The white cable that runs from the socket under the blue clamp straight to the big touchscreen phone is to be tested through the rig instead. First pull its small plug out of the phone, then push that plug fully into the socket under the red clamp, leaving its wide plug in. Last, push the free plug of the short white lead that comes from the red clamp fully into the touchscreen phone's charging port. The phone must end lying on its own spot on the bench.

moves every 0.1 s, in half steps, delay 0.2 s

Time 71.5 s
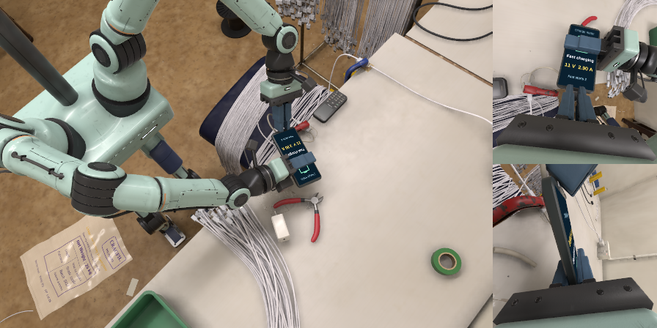C566 R518732348581534547539408499013e412666309 L500723366497584446418467453010e453617405

L498500499500500500540
L498500499500500500533
hold
hold
hold
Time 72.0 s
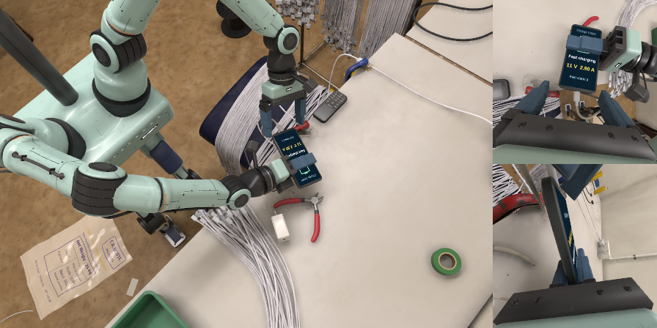C566 R518733348581534547539408500013e412666308 L501724366498584446418468453093e453617404

hold
L496498489496500502500
L502500480493500502500
L509504465490500499500
L514508454487500497500
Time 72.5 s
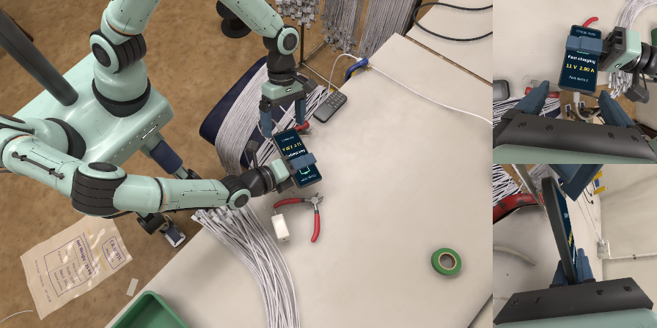C566 R518732348582534547539408500013e412666308 L501724365498584446418468453093e453617404

L518510446486498495500
L518510446487498497500
L514508454491498498500
L510504461493498499500
L507502477
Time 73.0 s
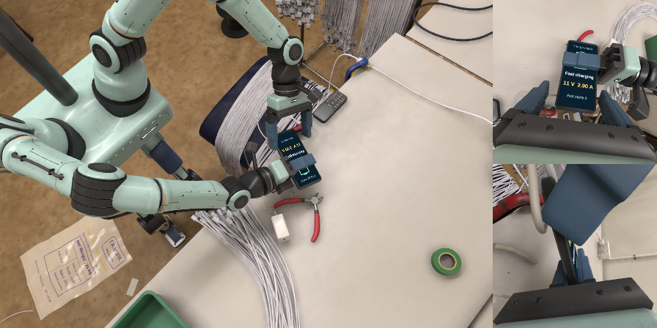C566 R518733347581534548539408500013e412666308 L505726356501580439417467455093e457621401

hold
hold
L500502500
L500502500500500500460
L500500500500500500460
